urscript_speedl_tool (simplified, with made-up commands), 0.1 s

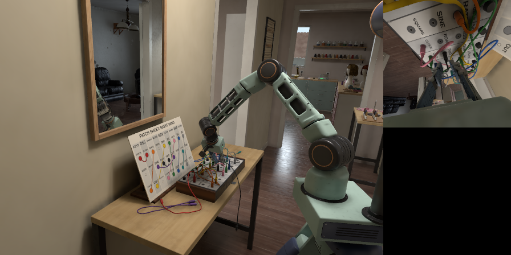R 159 548 1296, 28 81 52, -89 0 46, 29. Base. Camera 1450, 1 28 96, 100 -3 0

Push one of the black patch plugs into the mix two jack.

speedl(in_tool([-0.019, -0.002, -0.073, 0.00, 0.00, 0.00]), a=5)
rq_move(202)
set_base([0.000, 0.000, 0.00])
